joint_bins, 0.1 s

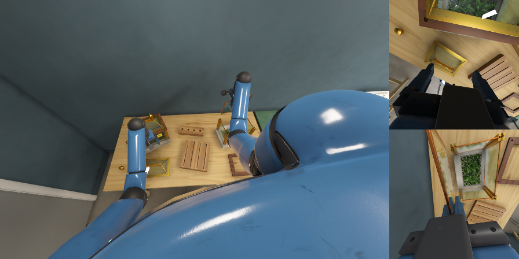R joints 37 30 88 0 -111 63, 511 -539 307, 10 -6 -99, -98 17 -11, 7. L joints -20 21 86 0 -107 20, 532 49 218, 0 0 -100, 0 -100 0, 94. Torso joints 845. Base. Camera 92 -33 957, 48 -25 -84, -46 -89 0

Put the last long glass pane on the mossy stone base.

129 131 121 129 126 129 0 128 128 128 128 128 128 255 128 128 128 128
